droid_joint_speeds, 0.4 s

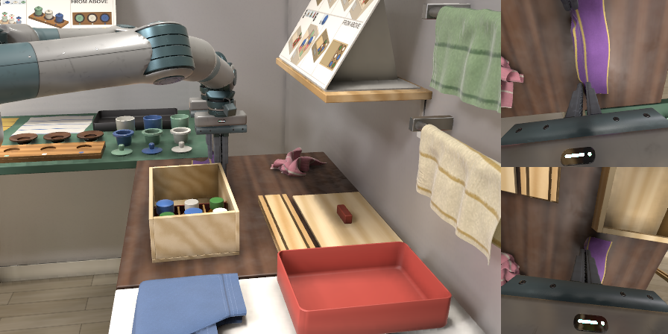R joints 97 -5 -112 69 -74 72 -21, 639 118 43, -1 0 -100, -100 0 1, 2. L joints 87 45 -94 95 87 -84 -40, 639 286 43, 0 0 -100, -100 1 0, 8. Torso joints 629. Base. Camera 476 -1122 532, 18 92 -35, 98 -19 0

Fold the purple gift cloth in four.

[-0.09, -0.07, 0.00, -0.27, 0.00, 0.02, -0.18, 0.99, -0.05, -0.10, 0.01, -0.23, -0.01, 0.04, -0.13, 0.95, 0.000, 0.000, 0.000, 0.000]
